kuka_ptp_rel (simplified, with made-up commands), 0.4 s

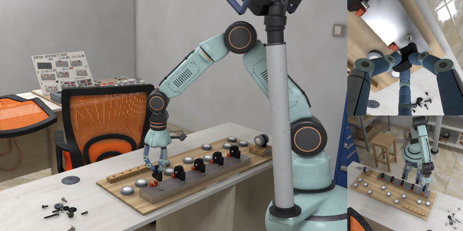R joints -35 23 105 -8 43 -72, 376 276 130, 1 1 -100, -39 92 0, 15, tips 0 -15 147, 13 7 147, -14 8 147. Torso joints 214. Base. Camera -651 1129 748, 71 -64 -30, -67 -75 2

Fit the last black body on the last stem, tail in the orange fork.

PTP_REL {A1 0.25, A2 0.65, A3 0.73, A4 -0.72, A5 -1.34, A6 -5.56}
GRIP(0.0)
